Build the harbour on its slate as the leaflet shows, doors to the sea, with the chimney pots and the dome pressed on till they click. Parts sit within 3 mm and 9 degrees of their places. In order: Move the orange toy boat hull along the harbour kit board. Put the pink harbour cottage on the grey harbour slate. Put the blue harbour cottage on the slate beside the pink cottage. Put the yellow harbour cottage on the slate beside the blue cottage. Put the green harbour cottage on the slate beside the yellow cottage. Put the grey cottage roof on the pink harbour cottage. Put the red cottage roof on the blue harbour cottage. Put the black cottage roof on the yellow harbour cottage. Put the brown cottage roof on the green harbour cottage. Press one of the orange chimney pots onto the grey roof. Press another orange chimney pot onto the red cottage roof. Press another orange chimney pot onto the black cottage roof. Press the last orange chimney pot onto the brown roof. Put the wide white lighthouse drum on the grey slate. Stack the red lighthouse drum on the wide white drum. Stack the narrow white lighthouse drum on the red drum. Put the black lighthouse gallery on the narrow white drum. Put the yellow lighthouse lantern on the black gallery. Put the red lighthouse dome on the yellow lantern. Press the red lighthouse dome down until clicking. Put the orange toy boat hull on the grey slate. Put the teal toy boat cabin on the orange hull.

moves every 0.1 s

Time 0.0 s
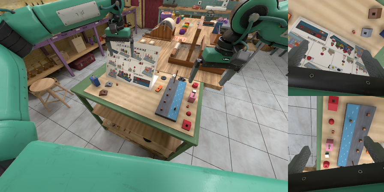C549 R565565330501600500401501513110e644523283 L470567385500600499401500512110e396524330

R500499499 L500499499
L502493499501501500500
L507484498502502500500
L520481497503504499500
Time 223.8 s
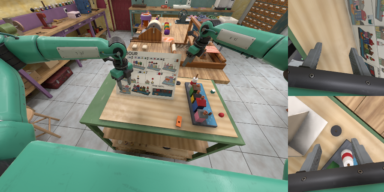C549 R574591404485597516574500567062e623536310 L474598356500600500560500580057e386534327

R496526501503481502500
R496527500502481502500
R497527500502482503500e497518505
R497527499502482503500
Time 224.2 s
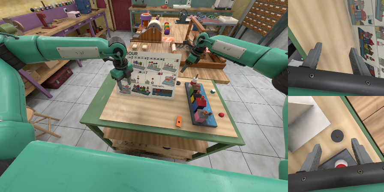C549 R573604405477596514552500585062e623545311 L474599356500600500560500580057e386534327

R498527499502482503500
R498527499502482503500
R498526498501483503500
R498524498501484502500
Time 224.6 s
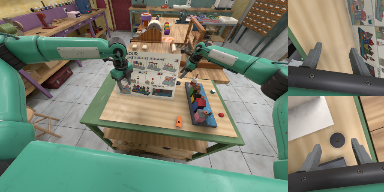C549 R572616405469595508527500596062e622554313 L474599356500600500560500580057e386534327

R498521498501485502500
R499518498501489502500
R500513499500494501500
R500507499500497500500
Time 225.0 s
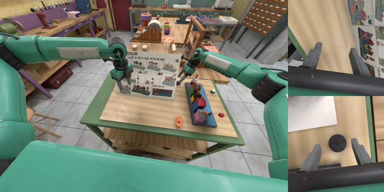C549 R572625404466594503510500599062e620560314 L474599356500600500560500580057e386534327

hold
R500499498
hold
R500500499
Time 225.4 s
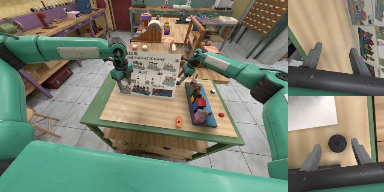C549 R572625404466594503509500600062e620560314 L474599356500600500560500580057e386534327

R500507499
R499515499
R500519499
R500517499501500500500
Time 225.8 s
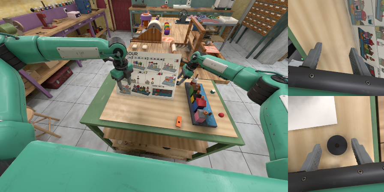C549 R571631404466594503509500600062e619563314 L474599356500600500560500580057e386534327

R500512499
R500507499500500500460
R500503499500500500460
R500501499500500500460
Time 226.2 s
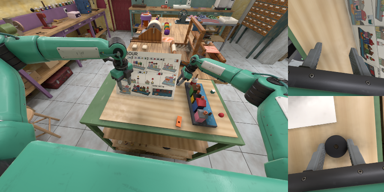C549 R571635404466594503509500600044e618565315 L474599356500600500560500580057e386534327

R500500499500500500490
R500500499500500500490
R500500499501500500490
hold
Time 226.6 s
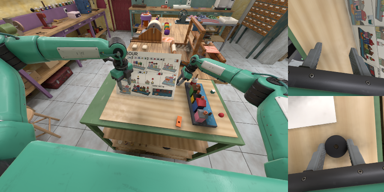C549 R572635404466594503509500600044e618565315 L474599356500600500560500580057e386534327

hold
R500500499500500500500
hold
hold
hold
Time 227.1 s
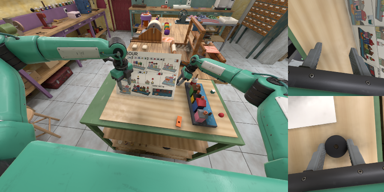C549 R572635404466594503509500600044e618565315 L474599356500600500560500580057e386534327

R500489499
R500477498
R500462498
R501454497500501500500
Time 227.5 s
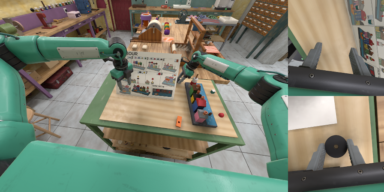C549 R572626404466594504509500600044e620561314 L474599356500600500560500580057e386534327

R502449496e503474499 Le502500501
R504449495
R507449494499501500500
R511451491
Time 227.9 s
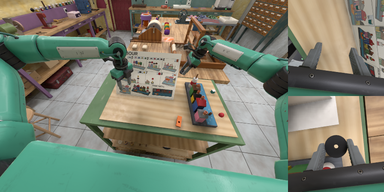C549 R573604403466594504511500599044e623549312 L474598356500600500560500580057e386534327

R518456486500501500500
R526464481
R532480477
R533495475
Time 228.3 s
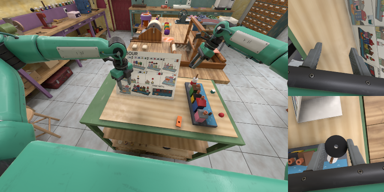C549 R584589396466594505512499599044e632543304 L474598356500600500560500580057e386534327

R527503480500501500500
R519506486
R510508492
R503508496
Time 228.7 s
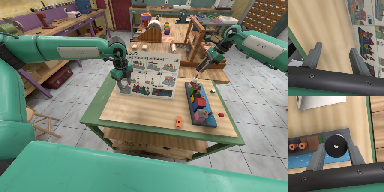C549 R593592390466594505513499599044e639545297 L474598356500600500560500580057e386534327

R500507498
R500504499
R500501499
hold
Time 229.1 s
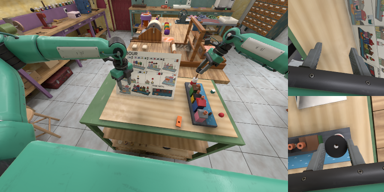C549 R593594389466594505513499599044e639546297 L474598356500600500560500580057e386534327

hold
R499506499499500501500e497501503
R499512499
R500511499
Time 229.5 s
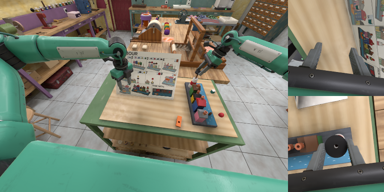C549 R593598389465594504513501599044e639546297 L474598356500600500560500580057e386534327

R500508499
R499505498
R499504498
hold
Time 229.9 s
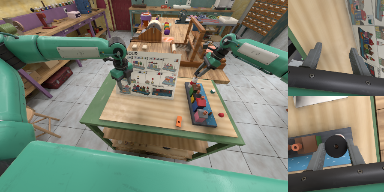C549 R593600389465594504513500599044e639548297 L474598356500600500560500580057e386534327

hold
hold
R499508499
R499516499
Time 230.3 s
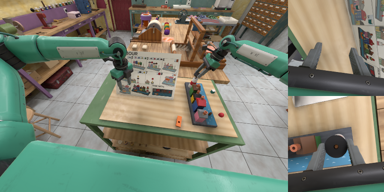C549 R593603389466594504513500599044e639549297 L474598356500600500560500580057e386534327

R500516499
R500512499
R499508499
R499504499500500500512
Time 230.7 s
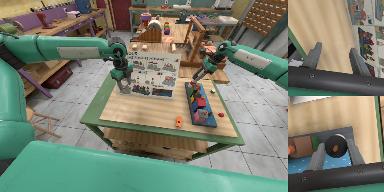C549 R593608389465594504513501599044e639551297 L474599356500600500560500580057e386534327

hold
hold
hold
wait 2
R500491498500500498500
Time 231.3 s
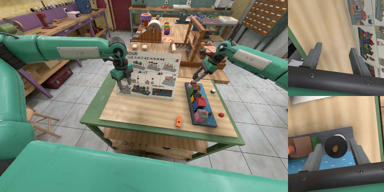C549 R593608389466594504513501599056e639551297 L474599356500600500560500580057e386534327

R501483498500500494500
R502478498499500489500
R503477498498500484500
R504477498498500482500
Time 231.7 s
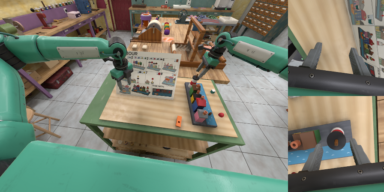C549 R594600389480598503513500599056e637545299 L474598356500600500560500580057e386534327

R504479498498501484500
R503485498499500488500
R502493499499500492500
R501497499499500496500
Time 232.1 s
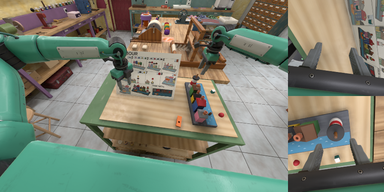C549 R596594389499600501513499599056e633538302 L474599356500600500560500580057e386534327

hold
hold
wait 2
B499501499
B497504495
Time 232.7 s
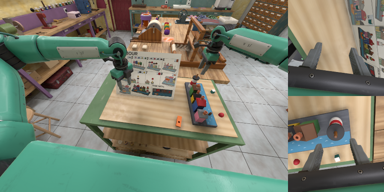C549 R596594389500600500513500599056e633538302 L474599356500600500560500580057e386534327

B494508489
B491513483
B487518476
B484522470
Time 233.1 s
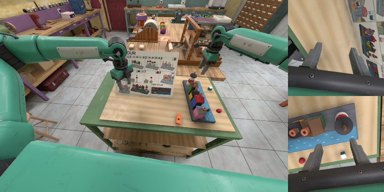C549 R596594389500600500513500599056e632538302 L474598356500600500560500580057e385534326

B482526465
B479531460
B476535454
B474538449
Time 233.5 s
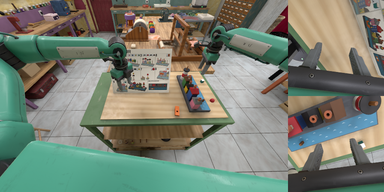C549 R596594389500600500513500599056e632538302 L474599356500600500560500580057e385534326

B472542444
B470546440
B468548436
B466551433
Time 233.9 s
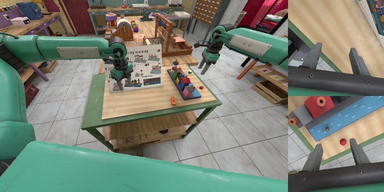C549 R596594389500600500513500599056e632538302 L474598356500600500560500580057e385534327

B465554430
B464556426
B463558424
B461560422
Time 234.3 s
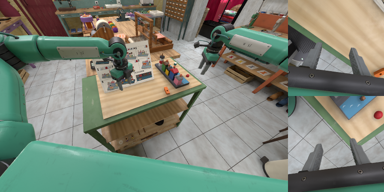C549 R596594389500600500513500599056e632538302 L474598356500600500560500580057e385534327

B460561420
B460562419
B461563419
B460563418
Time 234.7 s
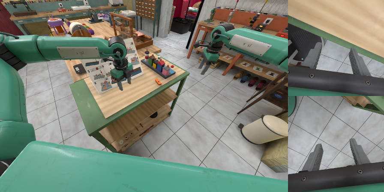C549 R596594389500600500513500599056e632538303 L474598356500600500560500580057e385534327

B460562418
B461562420
B461561421
B462559423
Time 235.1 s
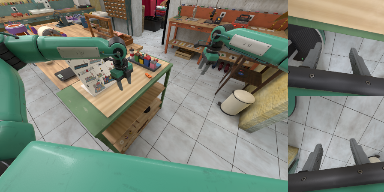C549 R596594389500600500513500599056e632538303 L474598356500600500560500580057e386534327

B463557425
B465555428
B466553430
B467550433
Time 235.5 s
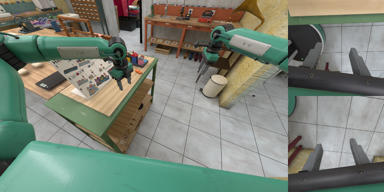C549 R596594389500600500513500599056e632538303 L474599356500600500560500580057e386534327

B469547438
B471544443
B473540447
B475536452
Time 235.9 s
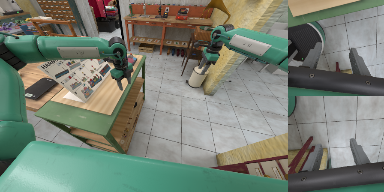C549 R596594389500600500513500599056e633538303 L474598356500600500560500580057e386534327

B477532457
B480529461
B483525467
B486520473
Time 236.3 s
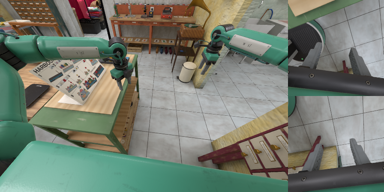C549 R596594389500600500513500599056e633538303 L474598356500600500560500580057e386534327

B489515480
B492511485
B496506491
hold
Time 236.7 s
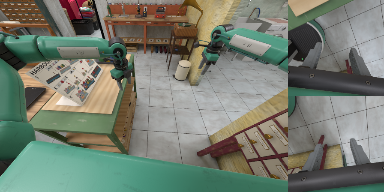C549 R596594389500600500513500599056e633538303 L474599356500600500560500580057e386534327

hold
hold
hold
hold
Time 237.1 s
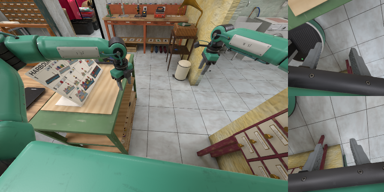C549 R596594389500600500513500599056e633538302 L474599356500600500560500580057e386534327

hold
hold
L498487499500503500500
L494474497501507501500
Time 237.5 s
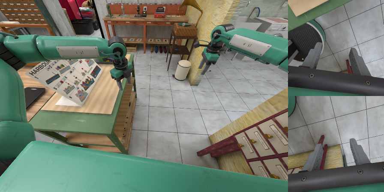C549 R596594389500600500513500599056e633538302 L474597356500600500562500579057e385533326

L481468492502511502500
L467468486502515502500
L456478483502517502500
L449490482502517502500
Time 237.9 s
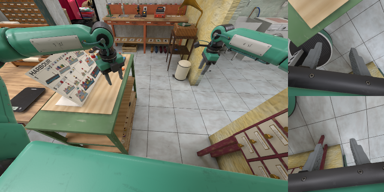C549 R596594389500600500513500599056e633538302 L461584351498600503577500564057e374531317

L447498481501517502500e459512461
L448499481502517502500e461515458
L449499481502516501500e463517454
L448500480502516501497
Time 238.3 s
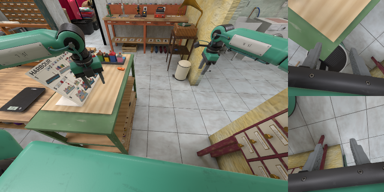C549 R596594389500600500513500599056e633538302 L441584344497600507589499545057e357537297

L448500481502517502497
L447500483502517502500
L447499485503517501500
L447499486503517501497
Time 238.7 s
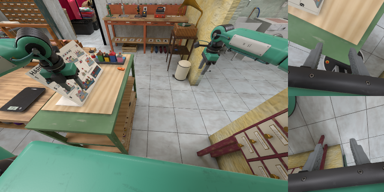C549 R596594389500600500513500599056e633538302 L415584336499599511598499518054e345549273

L447499489503517501500
L447499492502517501500
L446500494502517501500e497523459
L446499497503517501496
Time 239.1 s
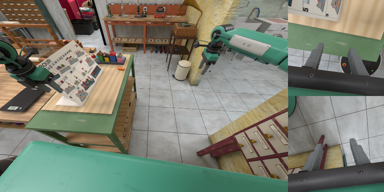C549 R596594389500600500513500599056e633538303 L395584332501599515600499496051e342560251

L446499499503517500500
L446499501503516500500
L447499506503517500500e501509486
L449499511503517500496e501506498
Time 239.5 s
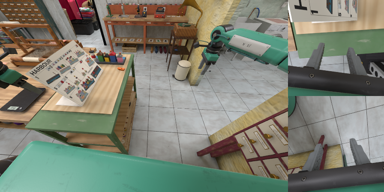C549 R596594389500600500513500599056e633538303 L371584332506598518596499471047e342566240

L452498518503517500500
L455498526503517500500
L464498536502517500500
L474498545502517499497
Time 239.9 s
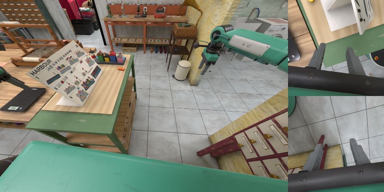C549 R596594390500600500513500599056e633538303 L348584344514597519583499444043e342563246

L486498552503517499500
L495500555503517499500
L501508553503516499500
L504517549503516499500
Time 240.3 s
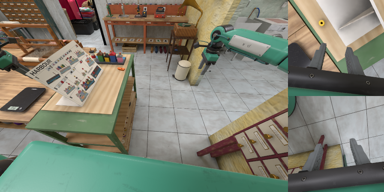C549 R596594389500600500513500599056e633538303 L343587366521596517566499425040e343553266

L504529541503517499500
L504540534502517499500
L504547524502517498500
L505551516502517498500
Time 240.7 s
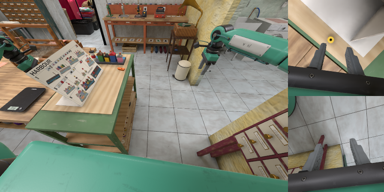C549 R596594389500600500513500599056e633538302 L343603380528595513545499411040e348551281

L504550509502516498500e511506525
L504546505502514498500e511506523
L503534501501510499500
L502521500501506500500
